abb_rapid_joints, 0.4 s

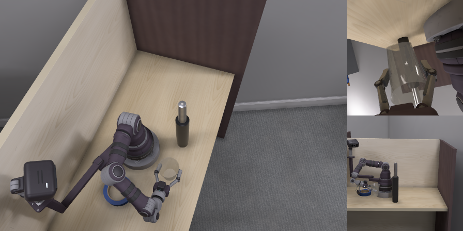R joints 62 74 51 86 35 86 17, 173 -1 103, -37 85 -37, -91 -40 0, 64. Camera 417 -203 1127, -33 33 -89, 75 66 -3
MoveAbsJ [62.2,73.7,51.1,86.5,34.7,86.4,17.4], vmax, fine, tool0;
g_MoveTo 63.6;

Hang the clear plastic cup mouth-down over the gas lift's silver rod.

MoveAbsJ [62.3,78.0,62.8,86.0,30.2,87.8,15.2], vmax, fine, tool0;
g_MoveTo 63.0;
